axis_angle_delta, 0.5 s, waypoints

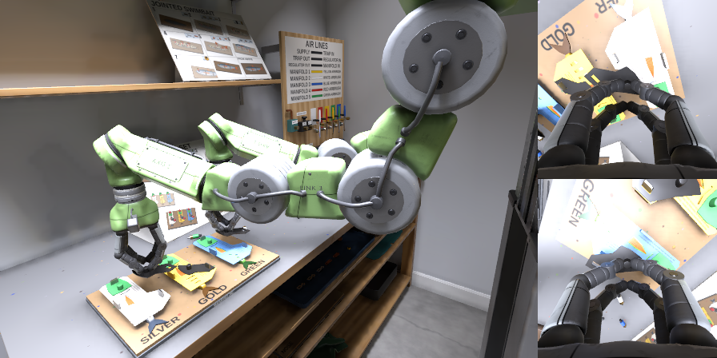R 555 52 89, 0 0 -100, 89 46 0, 7, tips 18 -11 146, 18 12 146, -18 6 146, -18 -6 146. L 604 280 90, 0 -1 -100, 62 78 -1, 7, tips 18 11 146, 18 -12 146, -18 -6 146, -18 6 146. Base. Camera 61 621 439, 50 -81 -29, -86 -51 -6

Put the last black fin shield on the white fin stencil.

right position: 0.0 0.0 0.0; rotation: 0.99 0.16 0.06 0.2; gripper: 0.0; thumb: 0.0 0.6 -0.2; index: 0.0 -0.7 -0.3; middle: 0.0 -0.6 -0.2; ring: 0.0 0.5 -0.3
left position: 0.0 0.0 0.0; rotation: 0.94 0.34 0.09 0.2; gripper: 0.0; thumb: 0.0 -0.5 -0.2; index: 0.0 0.6 -0.2; middle: 0.0 0.6 -0.2; ring: 0.0 -0.6 -0.2
base: 0.0 -0.1 -0.1
